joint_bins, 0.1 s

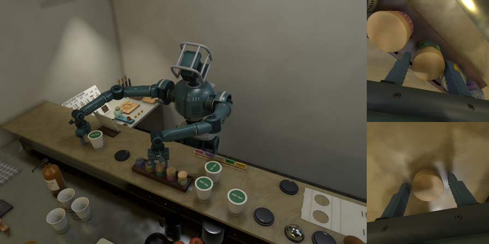R joints 101 57 -116 47 -74 82 -122, 516 -562 17, -1 0 -100, -94 -33 1, 66. L joints 103 10 -103 61 -73 87 -100, 560 48 83, -1 0 -100, 50 -86 0, 57. Torso joints 503. Base. Camera 1341 615 1063, -72 -38 -58, -46 89 -2

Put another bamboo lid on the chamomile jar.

128 128 128 128 128 128 128 94 128 128 128 128 128 128 128 133 128 128 128 128
